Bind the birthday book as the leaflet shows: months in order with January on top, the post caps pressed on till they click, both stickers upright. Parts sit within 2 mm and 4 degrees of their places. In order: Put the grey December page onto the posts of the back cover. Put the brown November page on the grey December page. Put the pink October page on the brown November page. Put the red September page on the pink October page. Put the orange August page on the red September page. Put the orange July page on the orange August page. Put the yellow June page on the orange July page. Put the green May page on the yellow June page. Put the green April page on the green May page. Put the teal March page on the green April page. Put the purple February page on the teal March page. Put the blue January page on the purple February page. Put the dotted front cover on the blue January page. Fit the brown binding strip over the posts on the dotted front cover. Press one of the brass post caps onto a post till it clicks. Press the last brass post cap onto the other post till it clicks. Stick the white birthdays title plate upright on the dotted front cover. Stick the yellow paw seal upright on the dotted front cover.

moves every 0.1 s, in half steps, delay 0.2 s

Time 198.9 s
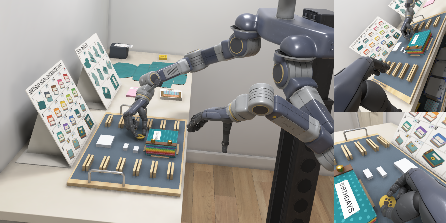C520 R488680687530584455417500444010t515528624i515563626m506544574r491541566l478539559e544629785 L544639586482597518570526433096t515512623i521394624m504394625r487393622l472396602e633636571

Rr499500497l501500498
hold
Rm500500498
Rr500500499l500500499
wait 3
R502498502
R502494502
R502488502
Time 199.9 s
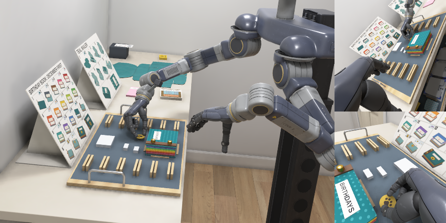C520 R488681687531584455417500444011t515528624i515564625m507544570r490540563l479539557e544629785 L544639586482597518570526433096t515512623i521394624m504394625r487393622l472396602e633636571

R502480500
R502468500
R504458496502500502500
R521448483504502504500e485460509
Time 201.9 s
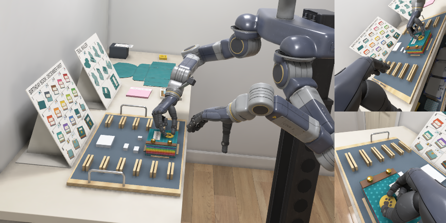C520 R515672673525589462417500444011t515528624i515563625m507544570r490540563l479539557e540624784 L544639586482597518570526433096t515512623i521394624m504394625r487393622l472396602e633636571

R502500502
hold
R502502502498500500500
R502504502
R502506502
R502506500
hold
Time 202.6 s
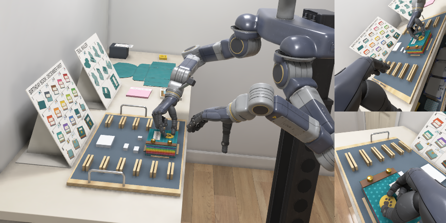C520 R515672673525589462417499444011t515528624i515563625m507544570r490540563l479539557e541625785 L544639586482597518570526433096t515512623i521394624m504394625r487393622l472396602e633636571

hold
hold
Rt500497500i500501500
hold
Rt500497500
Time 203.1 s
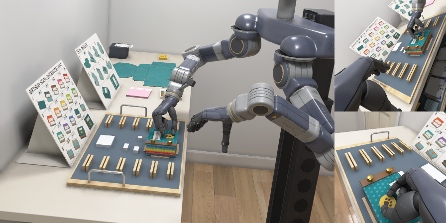C520 R515673673525589462417499444011t515527624i515563625m507544570r490540563l479539557e541625785 L544639586482597518570526433096t515512623i521394624m504394625r487393622l472396602e633636571

Rt500497500
Ri500501500
Rt500497500
Rt499496500
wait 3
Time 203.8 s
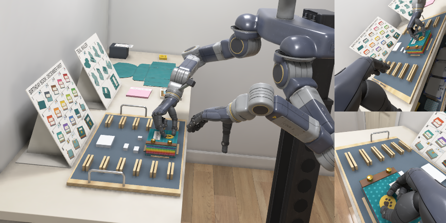C520 R515673673525589462417499444015t516524623i516564625m507544570r490540563l479539557e541625785 L544639586482597518570526433096t515512623i521394624m504394625r487393622l472396602e633636571

Rt499496501i499505500
Rt498495502i498508500
R502498502t498495502i499508500
R502496502t498494502i500502500
R506492504504500494500t498495501i501497500e486482499
R510486509509500488500t498498500i500496500e478468497
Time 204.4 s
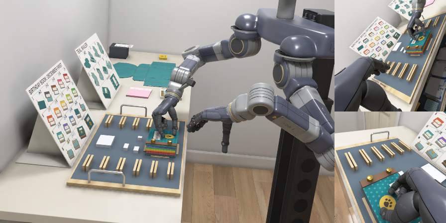C520 R515673673525589462417499444021t515522625i514571625m507544570r490540563l479539557e541625785 L544639586482597518570526433096t515512623i521394624m504394625r487393622l472396602e633636571

R517482515511500485500t500503499i502497500e480462499
R525484521511500483500i504499500
R519490515509500488500t501503499
Ri503501501
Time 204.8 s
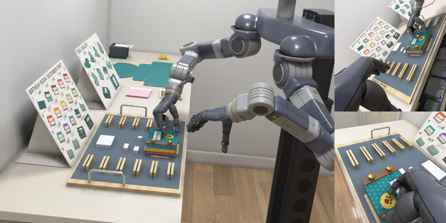C520 R517670675532589467418509444023t513518625i515568625m507544570r490540563l479539557e538620784 L544639586482597518570526433096t515512623i521394624m504394625r487393622l472396602e633636571

Ri502501501
R500500502i502500500
hold
R500508506
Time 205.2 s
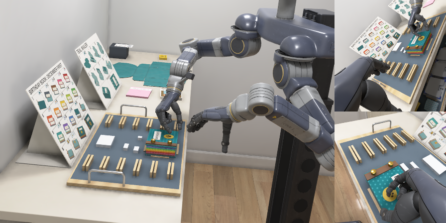C520 R520669677537588470418515445020t514521624i520569626m507544570r490540563l479539557e537617785 L544639586482597518570526433096t515512623i521394624m504394625r487393622l472396602e633636571

R500516508
R502516504
R502512500
hold
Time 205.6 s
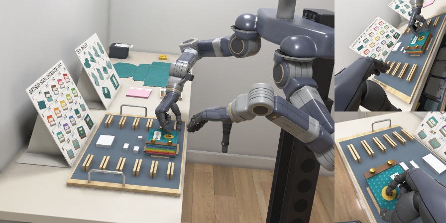C520 R520671677537588470418515445020t514522624i521568625m507544570r490540563l479539557e538618785 L544639586482597518570526433096t515512623i521394624m504394625r487393622l472396602e633636571

R502498502
R502484502i500503501
R502472502
R502480502i500501500
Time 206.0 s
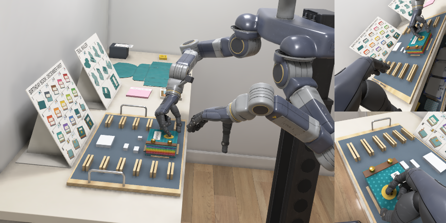C520 R520672677537588470418515445019t514522624i521568625m507544570r490540563l479539557e538619785 L544639586482597518570526433096t515512623i521394624m504394625r487393622l472396602e633636571

R502492500i500499500
hold
Ri500499500
R502496506t501495500i495506500m500500504r500500502l500499502
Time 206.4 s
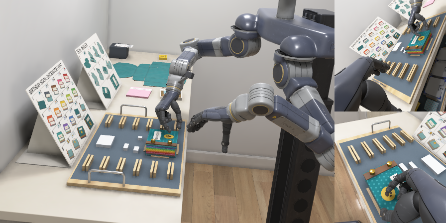C520 R520668677537588470418515445020t514522624i521569626m507544570r490540563l479539557e537617785 L544639586482597518570526433096t515512623i521394624m504394625r487393622l472396602e633636571

R508474531500500498500t501488500i495515500e517474525
R515450557r500500502l500500502e539456546
R520442575i498509499r500500502l500500502e565456560
R523444583e583462561
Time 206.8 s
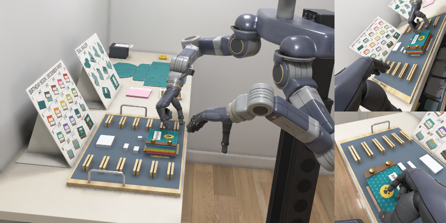C520 R520665682537588470418516445032t515514624i517579626m507544573r490540564l478539558e539614788 L544639586482597518570526433096t515512623i521394624m504394625r487393622l472396602e633636571

R525444584i499501500e593462558
R525442582e597466548
R525446580e600476536
R524454574
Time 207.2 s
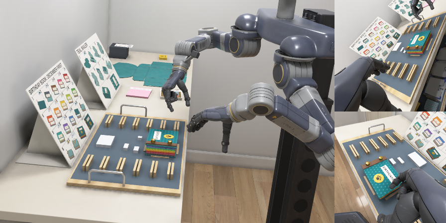C520 R525652700537588470418516445040t515510624i515584625m507544574r490540566l478539560e557605801 L544639586482597518570526433096t515512623i521394624m504394625r487393622l472396602e633636571

R515472545
R507490516
R500498502500500500500
hold
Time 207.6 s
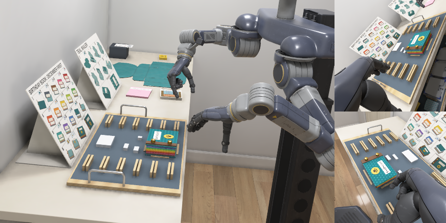C520 R529644712537588470418516445040t515509624i515584626m507544574r490540566l478539560e576602807 L544639586482597518570526433096t515512623i521394624m504394625r487393622l472396602e633636571

R502500500
hold
hold
hold
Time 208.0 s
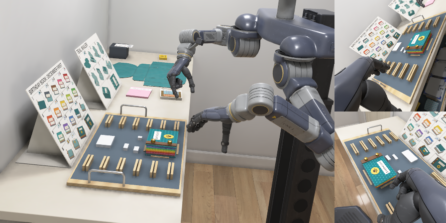C520 R529644712537588470418516445040t515509624i515584626m507544574r490540566l478539560e576602807 L544639586482597518570526433096t515512623i521394624m504394625r487393622l472396602e632636571

hold
hold
hold
hold
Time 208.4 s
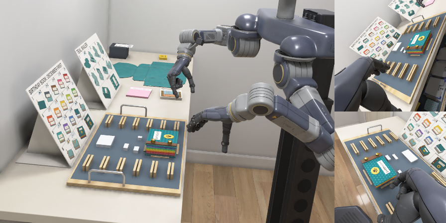C520 R529644712537588470418516445040t515509624i515584626m507544574r490540566l478539560e576602807 L544639586482597518570526433096t515512623i521394624m504394625r487393622l472396602e633636571

hold
hold
hold
hold
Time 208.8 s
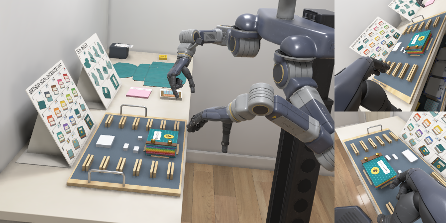C520 R529644712537588470418516445040t515509624i515584626m507544574r490540566l478539560e576602807 L544639586482597518570526433096t515512623i521394624m504394625r487393622l472396602e633636571

done
